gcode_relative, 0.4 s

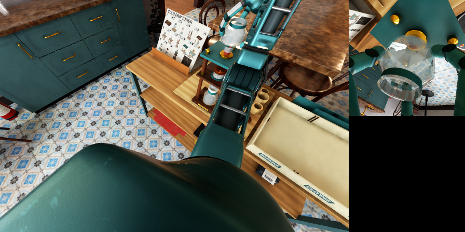R 615 179 427, 2 32 -95, -96 -26 -11, 80, tips 0 -47 152, 44 25 152, -41 23 152. Base. Head 38 59. Camera 84 42 670, 41 32 -85, 62 -79 0

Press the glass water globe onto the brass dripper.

G91 G1 X0.1 Y0.1 Z-11.5 A0.0 B0.0 C0.0 S64.9
M100 (index) 0.0 -1.0 0.0
